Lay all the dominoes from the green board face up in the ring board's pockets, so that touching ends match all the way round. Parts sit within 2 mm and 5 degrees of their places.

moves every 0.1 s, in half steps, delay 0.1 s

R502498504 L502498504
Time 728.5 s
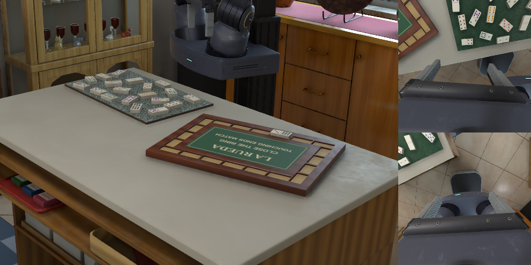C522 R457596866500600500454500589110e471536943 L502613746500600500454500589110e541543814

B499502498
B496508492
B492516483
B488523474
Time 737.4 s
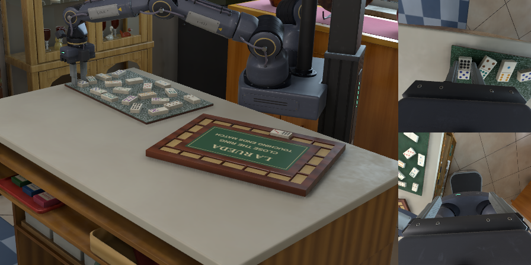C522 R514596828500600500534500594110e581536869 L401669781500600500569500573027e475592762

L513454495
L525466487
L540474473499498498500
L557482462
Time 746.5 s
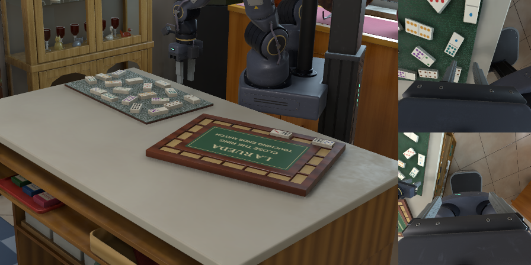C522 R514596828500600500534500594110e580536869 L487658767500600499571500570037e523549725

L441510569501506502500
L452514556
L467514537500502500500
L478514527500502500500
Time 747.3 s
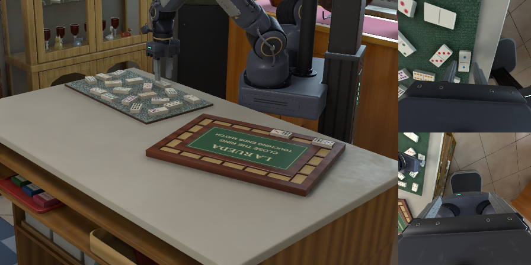C522 R514596828500600500534500594110e580536869 L472663783500600500574500567037e504559729

hold
hold
hold
L504498498
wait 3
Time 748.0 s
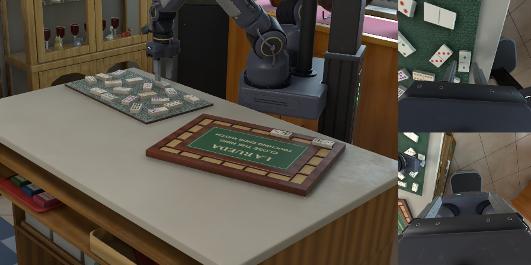C522 R514596828500600500534500594110e580536869 L472664783500600500574500567037e504559729

L502512499
L502522499
L501524502
L501516502
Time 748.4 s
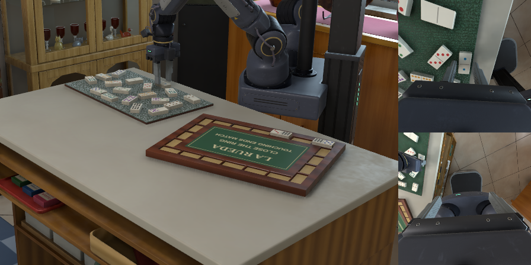C522 R514596828500600500534500594110e580536869 L472667783500600500574500568037e503560729

L503508501
hold
hold
L502498499500500500478
hold
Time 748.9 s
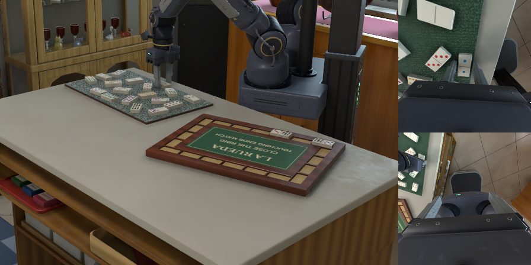C522 R514596828500600500534500594110e580536869 L472669783500600500574500567037e501561730

L500500500
L501500502
hold
hold
hold
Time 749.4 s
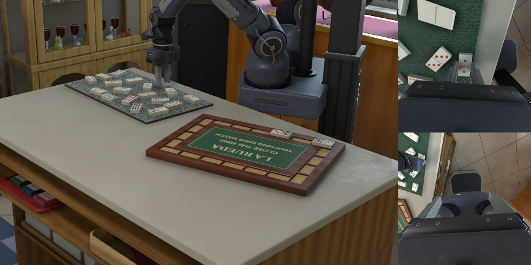C522 R514596828500600500534500594110e580536869 L472669783500600500574500567027e501561730

hold
L503478501
L504460498e524484490
L505456488500494500500e531480486
L509466478500486500500
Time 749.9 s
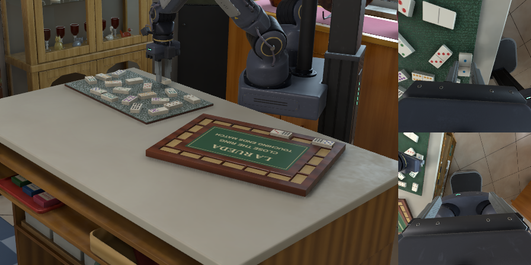C522 R514596828500600500534500594110e580536869 L472664782500600500574500568027e504559729

L515476459500476500500
L520484438500466500500
L525488413500452500500
L532492396500442500500
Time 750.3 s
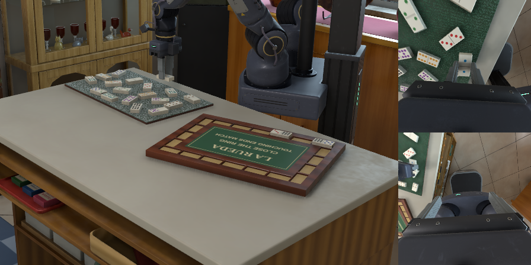C522 R514596828500600500534500594110e580536869 L475659772500600500558500581027e514553726

L539496379500434500500
L539498374500432500500
L540498367499428498500
L539498370497428499500
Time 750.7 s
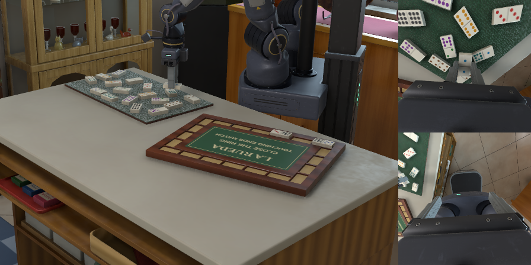C522 R514596828500600500534500594110e580536869 L483659746500600501513499599027e532545725

L540500372498428501500
L540498369498428501500
L540498369498428501500
L540498369499428498500
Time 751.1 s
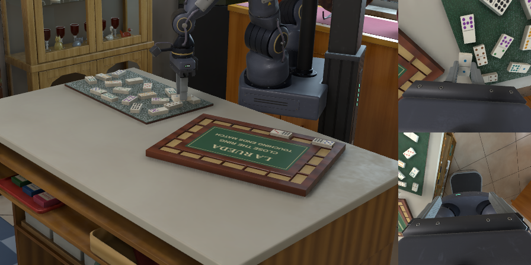C522 R514596828500600500534500594110e580536869 L492659715500600500455500589027e542541729

L538500377499432498500
L534502388499440498500
L528506409498450501500
L524508429498460501500
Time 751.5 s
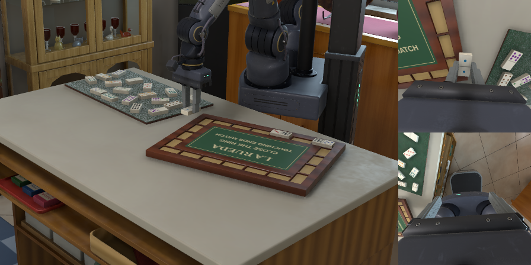C522 R514596828500600500534500594110e580536869 L498659694501600501423500564027e541542726

L517510451498472501500
L512510467500480500500e498512479
L507508483500488500500
L506504490
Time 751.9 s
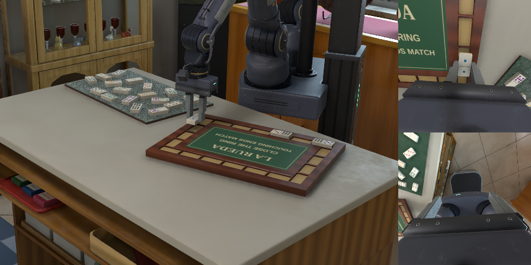C522 R514596828500600500534500594110e580536869 L501662684500600501412500548027e539545722

hold
L502500499
hold
L501498502
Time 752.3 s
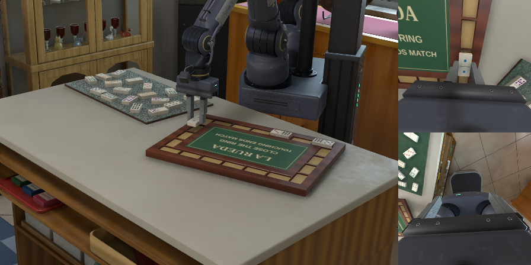C522 R514596828500600500534500594110e580536869 L502662683500600500412500547027e539546721

hold
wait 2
L502498504
hold
hold
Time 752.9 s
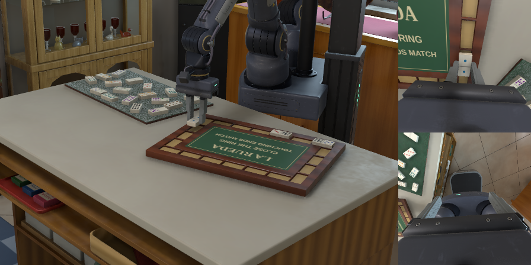C522 R514596828500600500534500594110e580536869 L502662683500600500412500547027e539546721

hold
L501508502500498500500
L500518500
L500518500
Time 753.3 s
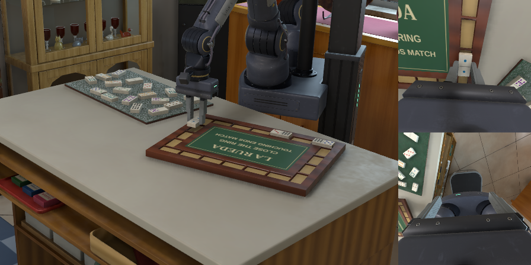C522 R514596828500600500534500594110e580536869 L501664683500600500411500546027e539546720

L501512502
L503508501
L503506501
hold
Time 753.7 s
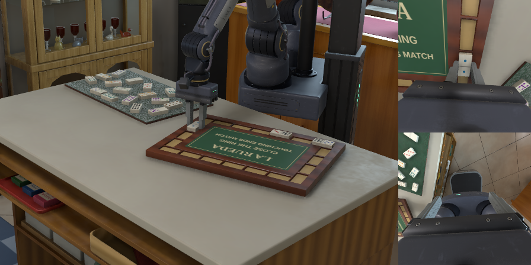C522 R514596828500600500534500594110e580536869 L501667683500600500411500546027e537547718

hold
L501500502500500500510
L501498502
hold
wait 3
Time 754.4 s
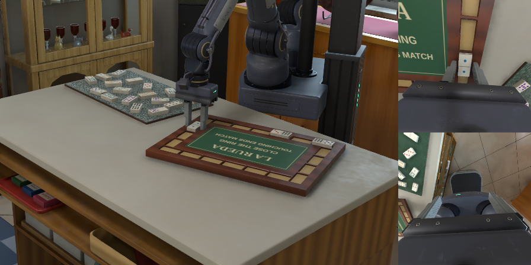C522 R514596828500600500534500594110e580536869 L501667683500600500411500546037e537548718

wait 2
L503482501
L501468502
L494466510498504501500
L486472521500508500500
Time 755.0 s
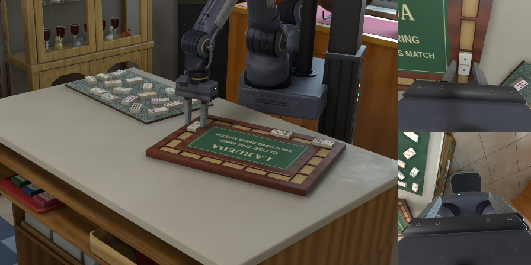C522 R514596828500600500534500594110e580536869 L501664683500600500411500546037e538546720

L475480535500514500500
L462484549500520500500
L445490569500528500500
L435494583500534500500
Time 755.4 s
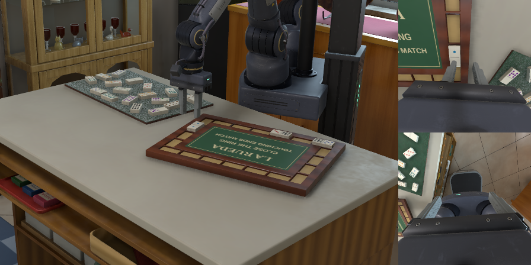C522 R514596828500600500534500594110e580536869 L496659690500600500416500555037e539544723

L433500588500536500500
L433502584500536500500
L443508572500530500500
L453512558501524502500
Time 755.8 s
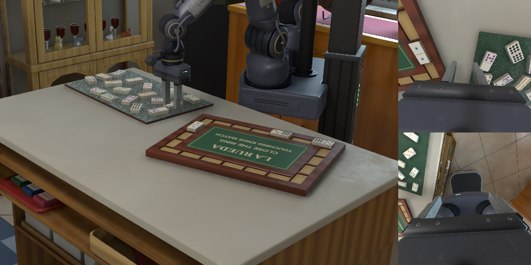C522 R514596828500600500534500594110e580536869 L481659707501600500433501574037e535546723

L468514543501518502500
L479514529501512502500
L490512516500506500500e486512487
L496508509500504500500
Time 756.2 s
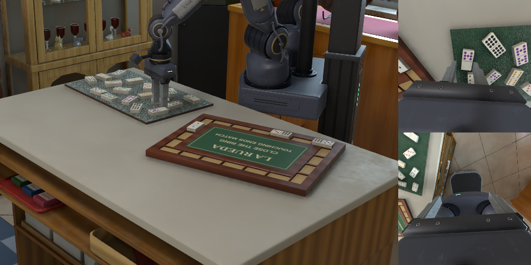C522 R514596828500600500534500594110e580536869 L473662717500600500444500583037e529549721

hold
hold
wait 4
L504498498
hold
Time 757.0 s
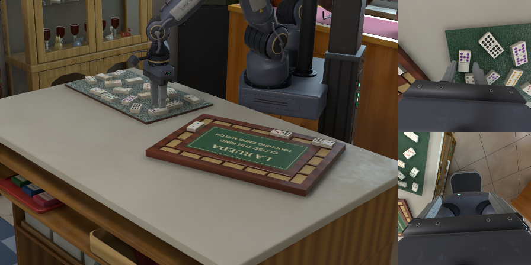C522 R514596828500600500534500594110e580536869 L472664718500600500446500584037e528550719

hold
hold
L501510502
L501522502
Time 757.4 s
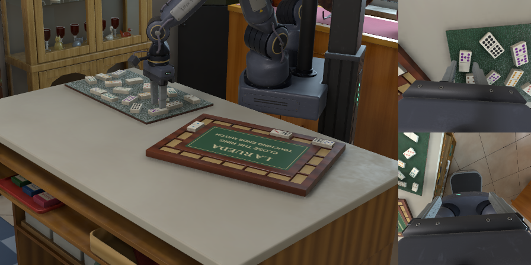C522 R514596828500600500534500594110e580536869 L473664717500600500445500584037e528550719

L503524501500498500500
L503518501
L503508501
hold
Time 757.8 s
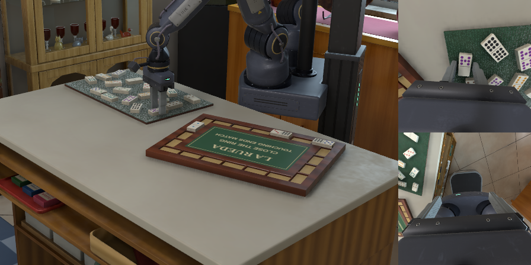C522 R514596828500600500534500594110e580536869 L472668717500600500445500583037e525552718

hold
L503498501500500500478
hold
hold
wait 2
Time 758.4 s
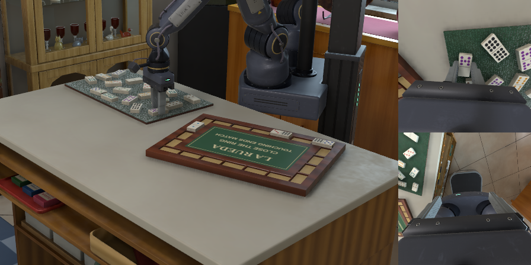C522 R514596828500600500534500594110e580536869 L472669717501600500445500583027e525552717

hold
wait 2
L503478501
L503460501
L508456494500496500500
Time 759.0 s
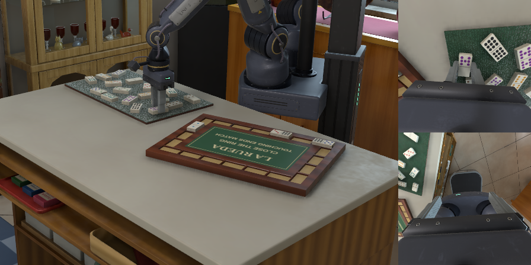C522 R514596828500600500534500594110e580536869 L472666717500600500445500583027e526551718

L515464481500490500500
L525474465500480500500
L535482450500470500500
L547490431500458500500
